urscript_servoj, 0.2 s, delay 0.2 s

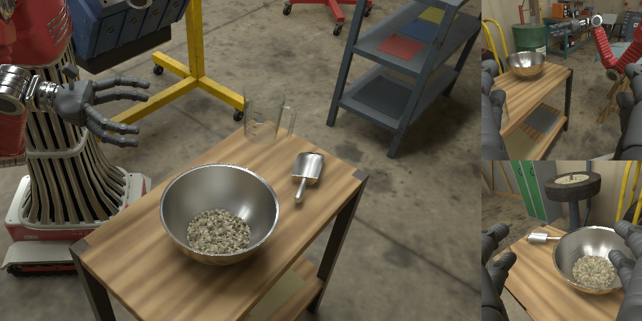R joints -1 20 63 136 -116 76 -101, 391 -537 307, 98 -6 -18, -8 -99 -12, 110, tips 18 -63 147, 18 63 147, -18 63 147, -18 -63 147. L joints 50 19 -16 91 -64 89 -140, 498 44 362, -26 -96 -7, -97 26 0, 126, tips 18 74 147, 18 -74 147, -18 -74 147, -18 74 147. Torso joints 418. Camera 513 -1221 828, 10 72 -69, 100 -8 6
servoj([-0.0226, 0.3521, 1.0994, 2.3820, -2.0185, 1.3192, -1.7681]) # right
rq_move(32) # right
set_thumb([0.018, -0.063, 0.147]) # right
set_index([0.018, 0.063, 0.147]) # right
set_middle([-0.018, 0.063, 0.147]) # right
set_ring([-0.018, -0.063, 0.147]) # right
servoj([0.8668, 0.3243, -0.2747, 1.5826, -1.1200, 1.5501, -2.4454]) # left
rq_move(0) # left
set_thumb([0.018, 0.074, 0.147]) # left
set_index([0.018, -0.074, 0.147]) # left
set_middle([-0.018, -0.074, 0.147]) # left
set_ring([-0.018, 0.074, 0.147]) # left
set_torso([0.418])

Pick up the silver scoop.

servoj([0.1525, 0.5192, 0.8326, 2.2494, -2.2397, 1.5016, -1.3545]) # right
rq_move(83) # right
set_thumb([0.018, -0.053, 0.147]) # right
set_index([0.018, 0.046, 0.147]) # right
set_middle([-0.018, 0.046, 0.147]) # right
set_ring([-0.018, -0.046, 0.147]) # right
servoj([0.8679, 0.3241, -0.2749, 1.5827, -1.1198, 1.5501, -2.4447]) # left
